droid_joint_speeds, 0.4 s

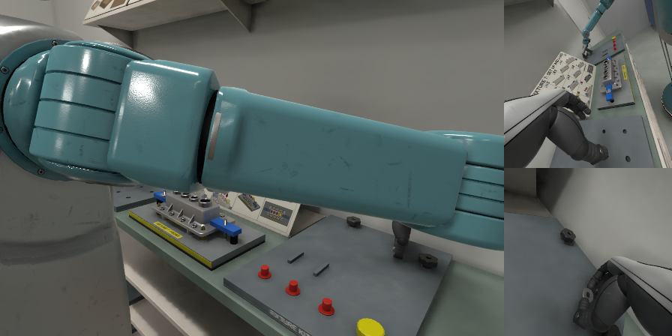R joints 80 61 -86 71 79 -39 11, 605 -450 14, 0 1 -100, 100 5 0, 11, tips 17 27 107, 18 63 107, 6 43 74. L joints 76 69 -48 94 109 -84 -42, 476 348 206, 0 0 -100, -40 92 0, 65, tips 15 -7 125, 21 -87 125, 4 -87 125. Torso joints 292. Base. Camera -76 -456 355, 84 49 -25, 51 -86 4

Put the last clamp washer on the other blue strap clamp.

[0.00, 0.00, 0.00, 0.00, 0.00, 0.00, 0.00, 0.93, 0.000, 0.004, -0.004, 0.000, -0.005, -0.003, 0.000, 0.000, -0.006, 0.00, 0.00, 0.00, 0.00, 0.00, 0.00, 0.00, 0.33, 0.000, 0.000, 0.000, 0.000, 0.000, 0.000, 0.000, 0.000, 0.000, 0.000, 0.000, 0.000, 0.000]
